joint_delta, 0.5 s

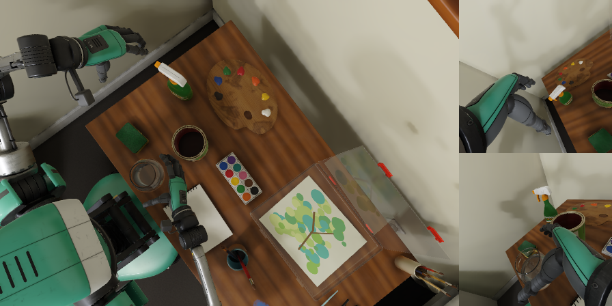R joints 106 63 -89 134 -66 26 -137, 385 37 913, -48 72 -50, 83 55 0, 96, tips 15 -31 112, 21 123 113, 4 124 113, -13 125 110, -29 120 88. L joints 154 52 -85 86 94 -101 34, 534 265 1175, 0 0 -100, -100 0 0, 96, tips 15 12 123, 21 -106 124, 4 -106 125, -13 -107 122, -28 -104 102. Torso joints 107. Camera 570 -90 1980, 5 5 -100, 80 -60 1

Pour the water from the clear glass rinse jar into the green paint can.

R492488474507451473524500t500502502i500498502m500499501r500497502l500502499
